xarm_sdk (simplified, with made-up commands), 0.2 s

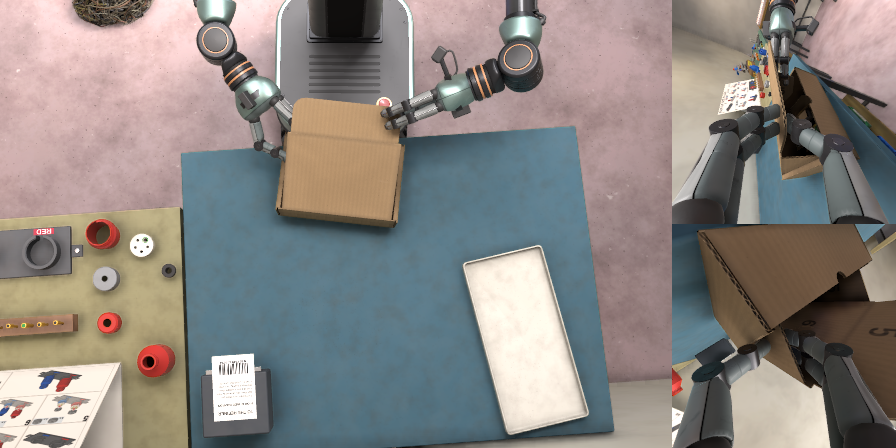R 473 -102 958, 78 59 -23, -42 75 51, 13, tips 0 -24 144, 12 5 145, -12 8 146. L 430 78 1013, 27 -90 -34, -39 22 -89, 0, tips 0 5 144, 12 -10 146, -12 -10 147. Base. Camera 799 -20 2161, -15 0 -99, 0 100 0
right.set_servo_cartesian([473.0, -102.5, 957.6, 113.7, 56.0, 147.3])
right.set_gripper_position(86)
right.move_thumb(0.0, -23.5, 144.0)
right.move_index(11.5, 4.5, 144.7)
right.move_middle(-11.5, 8.1, 146.0)
left.set_servo_cartesian([430.3, 77.6, 1013.1, -111.1, -16.8, -156.7])
left.set_gripper_position(0)
left.move_thumb(0.0, 4.9, 144.2)
left.move_index(11.5, -10.3, 145.5)
left.move_middle(-11.5, -10.2, 146.6)
base.move(0.0, 0.0, 0.0)

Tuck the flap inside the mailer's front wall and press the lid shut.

right.set_servo_cartesian([456.2, -138.5, 960.0, 116.1, 59.6, 149.9])
right.set_gripper_position(261)
right.move_thumb(0.0, -36.8, 145.8)
right.move_index(11.5, 19.8, 146.2)
right.move_middle(-11.5, 19.9, 146.2)
left.set_servo_cartesian([429.8, 78.7, 1013.2, -111.3, -16.7, -156.6])
left.set_gripper_position(2)
left.move_thumb(0.0, -12.6, 134.3)
left.move_index(11.5, 3.4, 139.6)
left.move_middle(-11.5, 6.1, 139.2)
base.move(0.1, 0.0, 0.0)
